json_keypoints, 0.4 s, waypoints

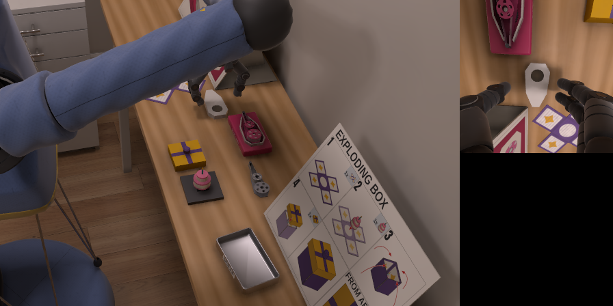R 606 149 52, 0 -1 -100, -100 -9 0, 87, tips 0 -61 177, 15 49 178, -15 49 178. Base. Camera 289 -1235 1239, 18 68 -71, 98 -20 6
{"arm": {"points": [605.9, 150.6, 172.3, 659.2, 153.9, 52.2, 552.4, 144.1, 52.4], "thumb": [0.0, -60.8, 176.6], "index": [15.2, 48.9, 178.0], "middle": [-15.2, 49.2, 178.1]}, "base": [0.0, 0.0, 0.000]}

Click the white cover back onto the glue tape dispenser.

{"arm": {"points": [605.7, 148.2, 168.8, 649.2, 151.8, 48.7, 561.6, 143.3, 48.9], "thumb": [0.0, -44.6, 176.6], "index": [15.2, 43.9, 178.0], "middle": [-15.2, 44.2, 178.0]}, "base": [0.0, 0.2, 0.001]}
